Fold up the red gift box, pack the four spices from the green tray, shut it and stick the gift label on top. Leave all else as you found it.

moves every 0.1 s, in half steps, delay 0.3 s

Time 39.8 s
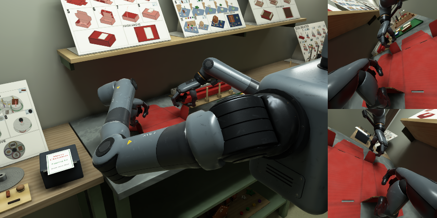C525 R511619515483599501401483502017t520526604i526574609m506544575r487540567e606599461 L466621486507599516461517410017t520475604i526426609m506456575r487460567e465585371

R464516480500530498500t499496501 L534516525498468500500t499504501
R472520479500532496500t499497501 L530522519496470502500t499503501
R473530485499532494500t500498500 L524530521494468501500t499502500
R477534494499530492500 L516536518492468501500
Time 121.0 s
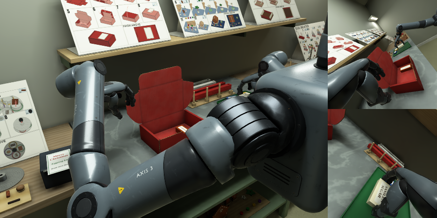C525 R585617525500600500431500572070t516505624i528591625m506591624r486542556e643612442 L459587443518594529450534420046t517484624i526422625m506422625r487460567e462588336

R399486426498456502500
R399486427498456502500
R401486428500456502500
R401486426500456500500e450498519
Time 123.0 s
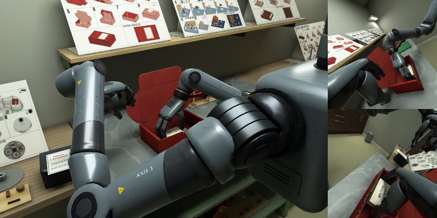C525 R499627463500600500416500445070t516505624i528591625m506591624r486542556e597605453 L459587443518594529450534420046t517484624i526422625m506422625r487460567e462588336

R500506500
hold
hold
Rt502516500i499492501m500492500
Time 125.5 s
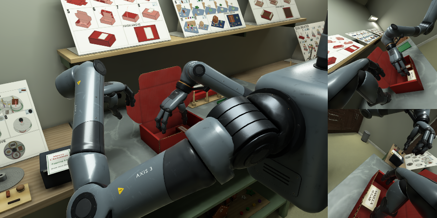C525 R505611468497600501408498460085t516496624i528597625m506597624r487540567e600604455 L459588443518594529450535420046t517484624i526422625m506422625r487460567e462588336

R596502580503550506500
R596506582501548506500
R594506584501548506500e563520472
R589508589502548504500e549514475
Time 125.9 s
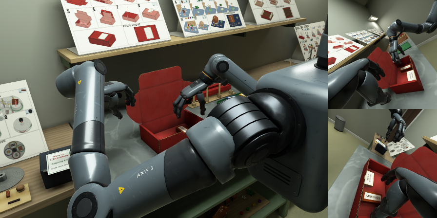C525 R523610483493600504400494493085t516496624i528597625m506597624r487540567e617610451 L459587443518594529450535420046t517484624i526422625m506422625r487460567e462588336

R581508595502546504500e538508482
R576508600502548504500
R572508602504546504500 L500500500
R570508604504546504500
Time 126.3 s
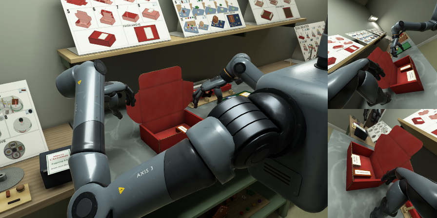C525 R543611502491599507405489528085t516496624i528597625m506597624r487540567e629613446 L459587443518594529450535420046t517484624i526422625m506422625r487460567e462588336

R570508606502546504500
R566508603501546506500
R566506605503546506500
R566506607504546504500
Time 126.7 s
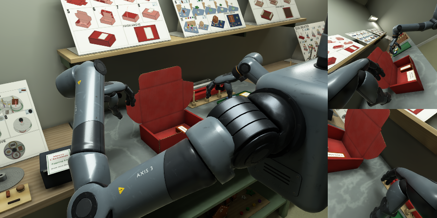C525 R561613527490599512423485562085t516496624i528597625m506597624r487540567e632613446 L459587443518594529450535420046t517484624i526422625m506422625r487460567e462588336

R566506607504546504500
R560506599504544504500
R552506584504538502500
R529504549502522502500
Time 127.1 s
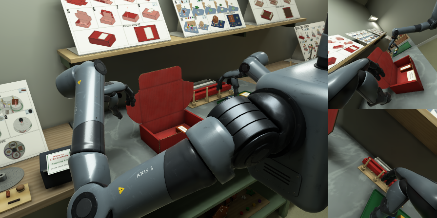C525 R574614548490598516446481582085t516496624i528597625m506597624r487540567e631610450 L459587443518594529450534420046t517484624i526422625m506422625r487460567e462588336

R507502515
hold
R498498500502500498500
hold
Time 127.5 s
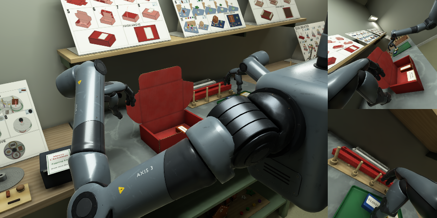C525 R581615559491598518462480590085t516496624i528597625m506597624r487540567e629607453 L459587443518594529450534420046t517484624i526422625m506422625r487460567e462588336

R498500500
hold
hold
hold
hold
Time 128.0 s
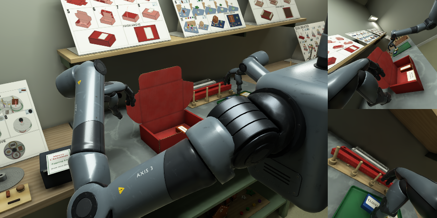C525 R581614559492598519462479590085t516496624i528597625m506597624r487540567e629607453 L459587443518594529450534420046t517484624i526422625m506422625r487460567e462588336

R498500500
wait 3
R500506498t500505500i499494500m500494500
R500516498t500511500i499489500m500488500
R500520500t500506500i500496500m500498500
R502520500t500506500i500498500m500497500r500500499
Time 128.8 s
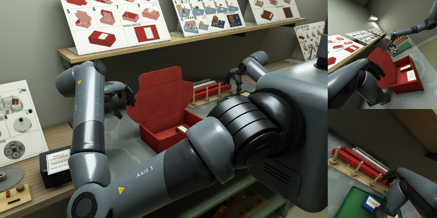C525 R581615559492598519462479590083t517497624i528596625m506596624r487540567e629608453 L459587443518594529450534420046t517484624i526422625m506422625r487460567e462588336

R502520500t500501500i500498500m500498500r500499500
R502524498t500504500i500495500m500495500r500499500
R500534498t500501500i500499500m500499500r500500501
R500542500500502500500t500509500i500496500m500496500r500501499
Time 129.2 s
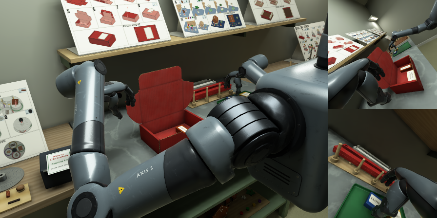C525 R581619559492598519462479590068t517505624i527590625m506589624r487540566e629609452 L459587443518594529450534420046t517484624i526422625m506422625r487460567e462588336

R500542500t500501500i500498500m500498500r500501500
R500534498t500504500i500497500m500497500r500500499
R500518498t500497500i500499500m500500501r500500501
Ri500501500m500501500
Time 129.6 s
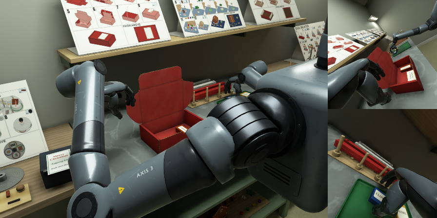C525 R581628559492598519463479590058t517511624i527585625m506585624r487541566e629611450 L459587443518594529450534420046t517484624i526422625m506422625r487460567e462588336

R500508500i500501500m500501500
hold
Rt500501500i500497500m500497500
R500504500t500504500i500495500m500495500
R500502500m500495500
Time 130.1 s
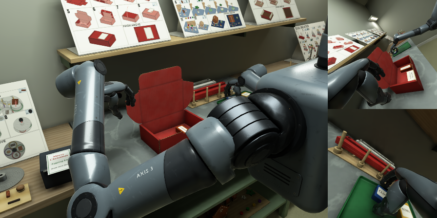C525 R581629559492598519463479590058t516511624i527585625m506586625r487541567e629611449 L459587443518594529450535420046t517484624i526422625m506422625r487460567e462588336

R500500502t501504500i500495500m500495500
Rt501504500i500495500m500495500
Rt500504500i500495500m500495500
Rt500504500i500495500m500495500
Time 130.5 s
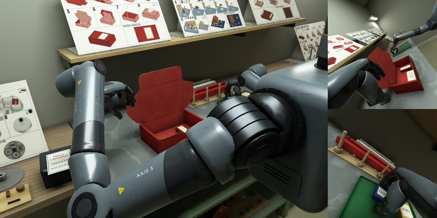C525 R581629559492598519463480590050t516513624i527580625m506580625r487541567e629611449 L459587443518594529450534420046t517484624i526422625m506422625r487460567e462588336

Rt500504500i500495500m500495500
Rt500504500i500495500m500495500
Rt500502500i500499500m500498500
Rt501510498i500496499m500496498r500500498
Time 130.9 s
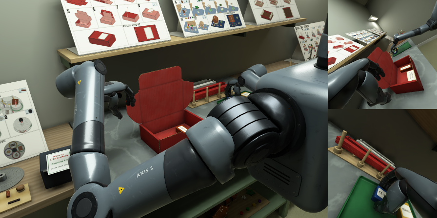C525 R581629559492598519463479590041t517517624i526575625m506575625r487541567e629611449 L459587443518594529450534420046t517484624i526422625m506422625r487460567e462588336

R500498500t501518496i499493498m500493497r500500497
R500494500t502520496i499491498m500491497
R500486500t501520496i499489498m500490497r500500497
R500480500r500500497
R500472500r500500497
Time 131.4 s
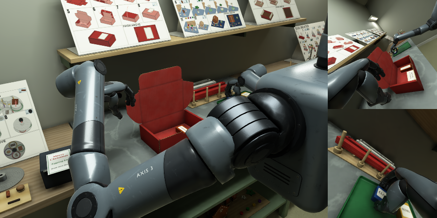C525 R581629559492598519463479590038t517519623i526573624m506573624r487541565e628611449 L459587443518594529450534420046t517484624i526422625m506422625r487460567e462588336

R502468500i499490498r500500497
R502464500
R500466500r500500497
R500478500
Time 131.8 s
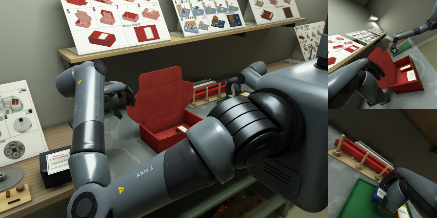C525 R581624559492598519463479590038t516519623i526573624m506573624r487541562e629610451 L459587443518594529450534420046t517484624i526422625m506422625r487460567e462588336

hold
Rr500501498
R500500500
R497498494500498500500
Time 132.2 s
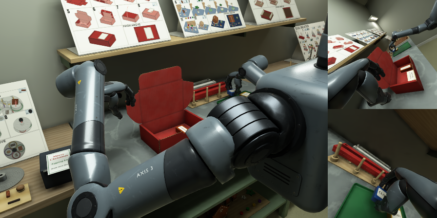C525 R581619559492598519463479590038t516519623i526573624m506573624r487541558e629609452 L459587443518594529450534420046t517484624i526422625m506422625r487460567e462588336

R477496466500484500500t503520495r500502499
R456492433500470500500
R443488412500460502500
R435488403500456502500
R434488401500454500500
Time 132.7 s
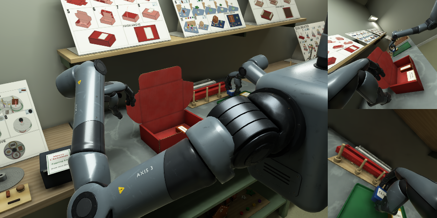C525 R578618554491598519455479587037t516519623i526573624m506573624r486543556e630611449 L459587444518594529450534420046t517484624i526422625m506422625r487460567e462588336

R434488399498454500500
R434490401498454502500
R432488401500454502500
R430488400500452502500e491506493
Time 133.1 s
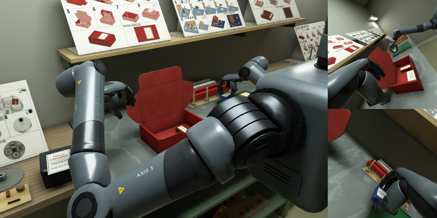C525 R564615533485598516430479568037t517519623i526573624m506573624r486543556e634614444 L459587443518594529450534420046t517484624i526422625m506422625r487460567e462588336

R431488405498452500500e484504500
R427488404498452500500
R421486408500452500500
R414486417500454502500
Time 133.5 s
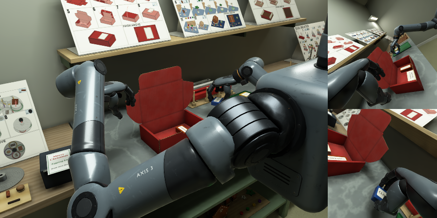C525 R549613512480598510411478540037t517519623i526573624m506573624r486543556e632615443 L459587443518594529450534420046t517484624i526422625m506422625r487460567e462588336

R409488423498454500500
R405488430498452500500
R400488436500452500500e423476530
R396490439500452500500
